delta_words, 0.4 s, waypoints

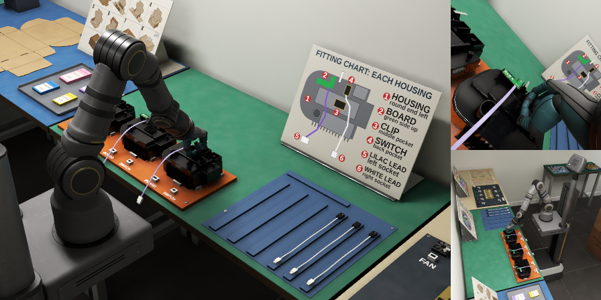R -89 1008 1519, 0 100 1, 72 -1 70, 0, tips 14 34 89, 17 41 89, 5 37 55. Base. Camera 1079, -1 55 84, 100 1 0

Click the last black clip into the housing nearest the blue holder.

R right 3 up 12 near 2 tipnear 1 cw 1t501497502i499506502m500500504 B500500500
